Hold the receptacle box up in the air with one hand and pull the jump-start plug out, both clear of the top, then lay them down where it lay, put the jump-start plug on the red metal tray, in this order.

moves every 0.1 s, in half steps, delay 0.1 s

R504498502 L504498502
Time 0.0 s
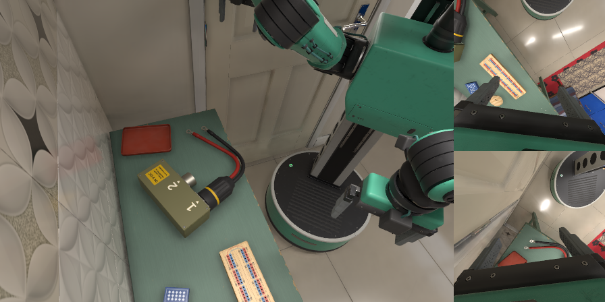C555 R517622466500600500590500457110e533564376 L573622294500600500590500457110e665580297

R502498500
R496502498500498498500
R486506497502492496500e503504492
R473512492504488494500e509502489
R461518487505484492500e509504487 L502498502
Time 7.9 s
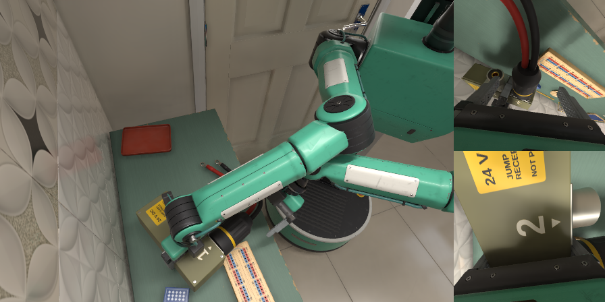C555 R485684297496600497573505568100e566598340 L526670316442575469566521428110e643604302

L471524486
L456538477500498500500
L450544474
R508484503 L460540479
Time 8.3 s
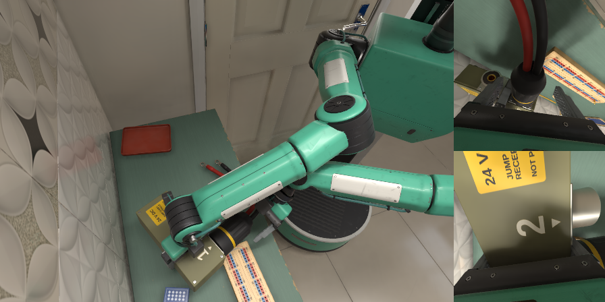C555 R485684297496600497573505568100e566598340 L516678312443576469567521429096e635612307

L475528486
L490512495
L500500500500500500500
hold
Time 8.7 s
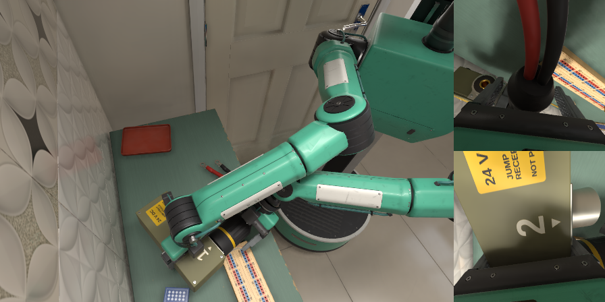C555 R485684297496600497573505568100e566598340 L512682310443576468567521429096e632616309

L506496502500500502460
L504496504500500502460
L504496502500500500460
L504496502500500500460
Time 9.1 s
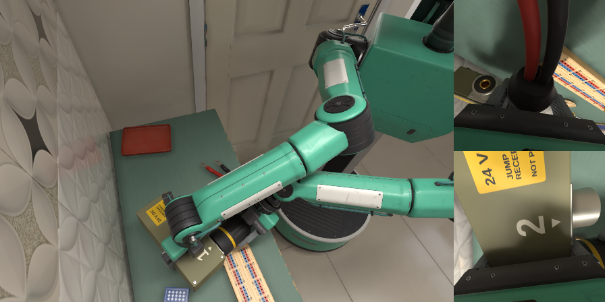C555 R485684297496600497573505568100e566598340 L512682310443576469567521429070e632616309

L506496504500500500490
L511492509500498500490
L513486515502496498490
R504482504507500491500 L516482521504494498500
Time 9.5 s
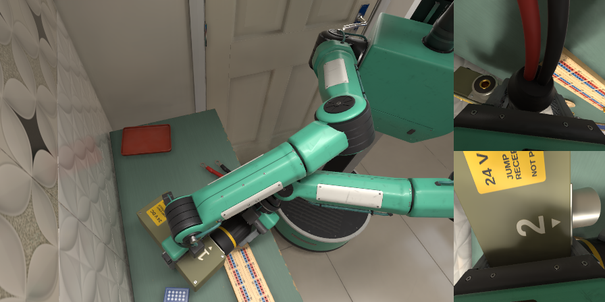C555 R486684297498600498572503569100e566598340 L513682310444577468568521430070e632616309

L518480525504494498500
R498484500 L520482527504494498500
L520480529
L520482527504496500500
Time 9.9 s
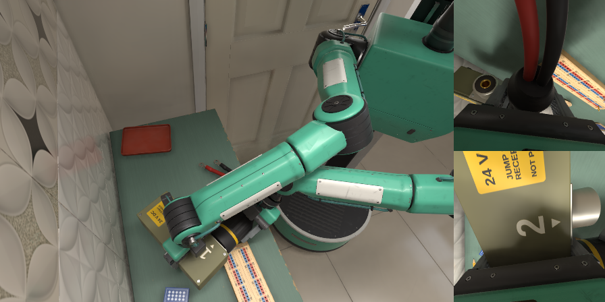C555 R487684298501600501570499571100e565598340 L514680312446578467570520432070e632614310

hold
hold
hold
Le504502496
